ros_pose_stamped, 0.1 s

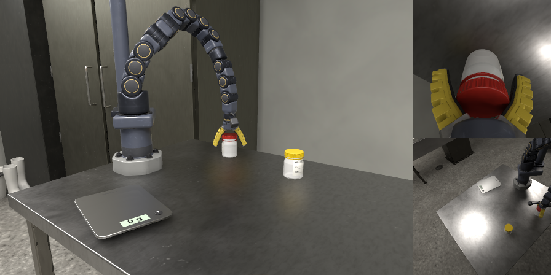R 325 79 44, 0 1 -100, -99 11 0, 74. Camera 137 -1011 346, 9 97 -24, 99 -10 -2
pose: {position: {x: 0.3249, y: 0.0792, z: 0.0436}, orientation: {x: -0.668, y: 0.744, z: 0.003, w: 0.004}}
gripper: {position: 0.0742}

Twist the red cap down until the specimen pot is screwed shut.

pose: {position: {x: 0.3242, y: 0.0793, z: 0.0386}, orientation: {x: -0.471, y: 0.882, z: 0.005, w: 0.001}}
gripper: {position: 0.0716}
